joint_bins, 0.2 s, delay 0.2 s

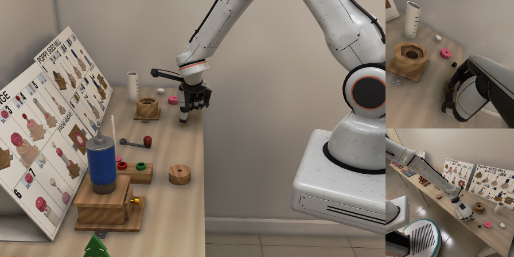R joints 12 35 110 -85 38 120, 629 -234 6, 10 -1 -100, 25 -97 4, 2, tips 24 48 154, 26 82 156, 9 61 95, -14 58 85, -30 57 77. Torso joints 521. Base. Camera 105 914 606, 35 -82 -45, -91 -40 2

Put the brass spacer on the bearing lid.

113 113 135 142 142 118 0 128 128 128 128 128 128 128 128 127 128 128 127 128 128 127 128 128 128 128
